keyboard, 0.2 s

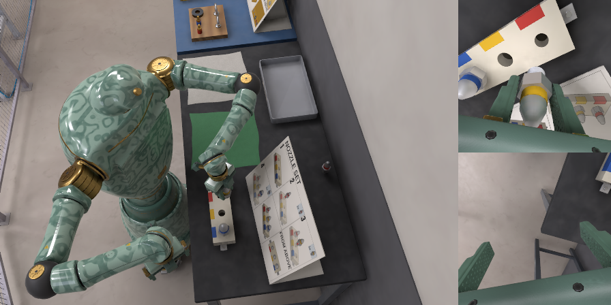R -231 1187 294, 0 100 0, 80 0 60, 110. L -67 1289 576, 15 98 -11, 58 0 81, 39. Base. Camera 1402, -4 87 50, 100 4 0

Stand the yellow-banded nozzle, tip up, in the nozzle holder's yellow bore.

L> a13 f7 s31 x10
